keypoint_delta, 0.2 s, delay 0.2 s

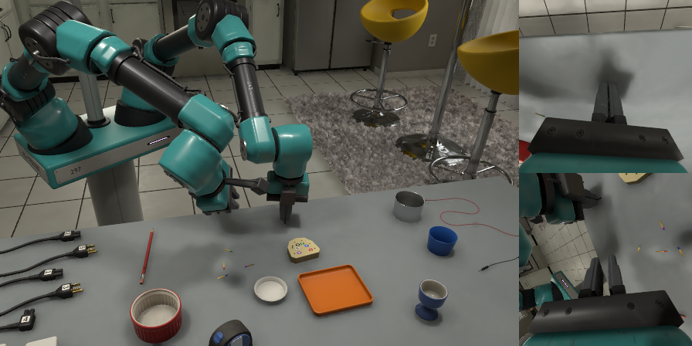R -59 518 721, 30 80 52, 0 54 -84, 12. L 67 623 822, -3 100 2, 100 3 -1, 1. Camera 1451, 0 53 85, 100 -1 0

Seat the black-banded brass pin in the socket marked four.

R505514485519437544545440553 L521472508404484467417473474
